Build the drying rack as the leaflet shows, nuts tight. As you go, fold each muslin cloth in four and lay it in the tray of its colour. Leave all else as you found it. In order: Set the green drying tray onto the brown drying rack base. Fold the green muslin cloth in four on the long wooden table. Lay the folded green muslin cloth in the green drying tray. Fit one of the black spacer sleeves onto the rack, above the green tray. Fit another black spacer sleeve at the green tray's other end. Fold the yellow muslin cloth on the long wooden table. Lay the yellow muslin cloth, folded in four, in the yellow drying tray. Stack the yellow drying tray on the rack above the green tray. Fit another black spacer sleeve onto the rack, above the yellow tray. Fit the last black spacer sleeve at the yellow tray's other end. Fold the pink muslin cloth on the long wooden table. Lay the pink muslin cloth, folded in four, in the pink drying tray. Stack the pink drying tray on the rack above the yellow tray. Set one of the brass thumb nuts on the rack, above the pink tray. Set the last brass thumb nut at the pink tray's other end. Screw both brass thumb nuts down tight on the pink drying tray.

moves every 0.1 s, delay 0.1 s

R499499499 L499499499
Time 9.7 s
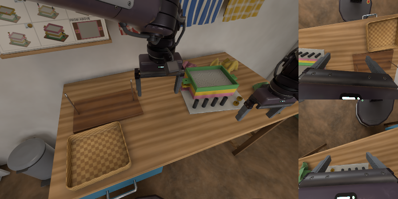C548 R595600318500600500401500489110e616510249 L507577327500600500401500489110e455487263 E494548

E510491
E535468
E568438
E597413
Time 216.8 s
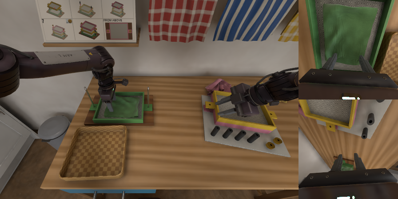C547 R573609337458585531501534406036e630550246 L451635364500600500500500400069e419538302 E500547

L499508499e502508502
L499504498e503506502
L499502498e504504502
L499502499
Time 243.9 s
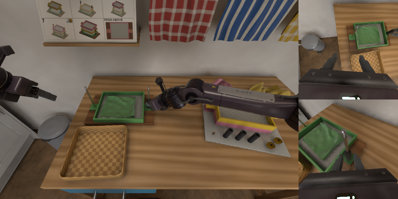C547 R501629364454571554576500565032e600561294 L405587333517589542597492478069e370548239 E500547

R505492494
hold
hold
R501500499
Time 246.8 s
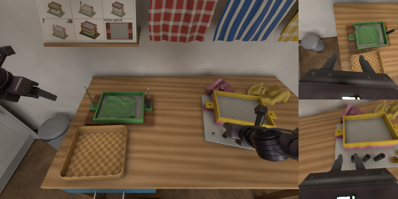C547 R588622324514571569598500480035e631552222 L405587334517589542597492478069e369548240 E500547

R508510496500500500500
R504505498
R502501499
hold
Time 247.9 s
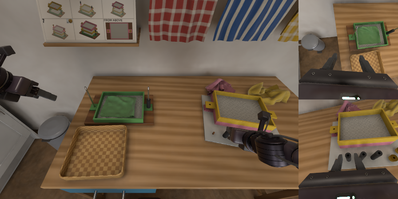C547 R592627323515571569598500479035e630551218 L405587334517589542597492478069e369548240 E500547

R500502500
R501506502
R501509503
R501511503500500500497
R501513504
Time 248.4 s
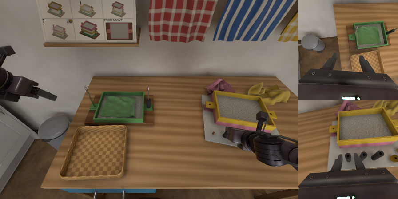C547 R592629324515571569598500479035e631551221 L405587334517589542597492478069e369548240 E500547

R501513505
R501513505500501500500
R501511504
R501509503
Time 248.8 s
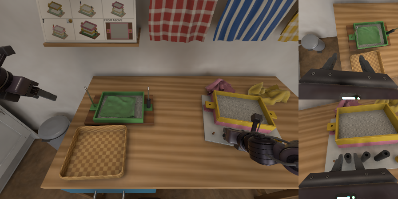C547 R592635326515571569598500479032e631552226 L405587334517589542597492478069e369548240 E500547

R500507501
hold
hold
R500499500
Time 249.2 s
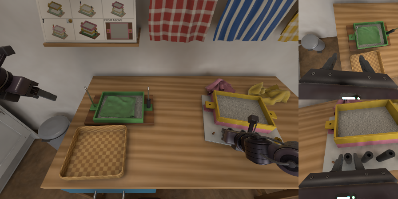C547 R593638327516571569598500478032e632553229 L405587333517589542597492478069e369548240 E500547

hold
R500499499501500500468
hold
hold
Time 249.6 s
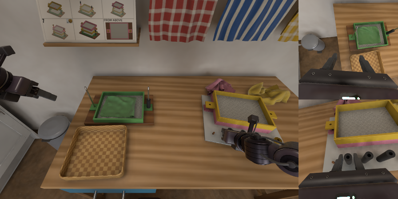C547 R592638327516570569598500478032e632553229 L405587334517589542597492478069e369548240 E500547

hold
hold
hold
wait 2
R501495499
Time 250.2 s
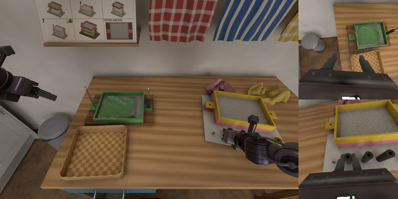C547 R592638327516570569598500478021e632552229 L405587334517589542597492478069e369548240 E500547

R501489499
R500483499
R500479499
R499476500
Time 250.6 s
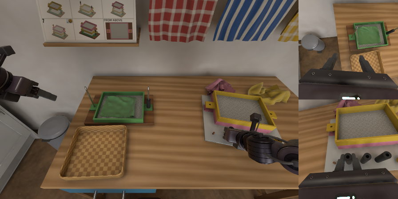C547 R593634327516570569598500478021e631552226 L405587334517589542597492478069e369548240 E500547

R497474501500499500500
R489475504499497500500
R481476508500494500500
R472477512500491500500
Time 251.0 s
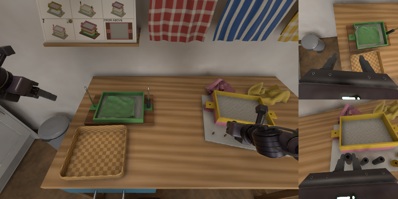C547 R590623328514571569598500480021e631552225 L405587334517589542597492478069e369548240 E500547

R467477514500489500500
R465477515500488500500
R464477515500489500500
R464478515500489500500
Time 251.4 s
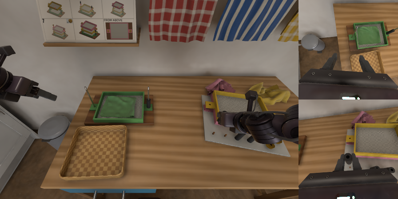C547 R577613334503571571600500496021e632552236 L405587334517589542597492478069e369548240 E500547

R465477515500489500500
R466477514500489500500e493492534
R465478513500488501500e493490532
R465479513501488501500
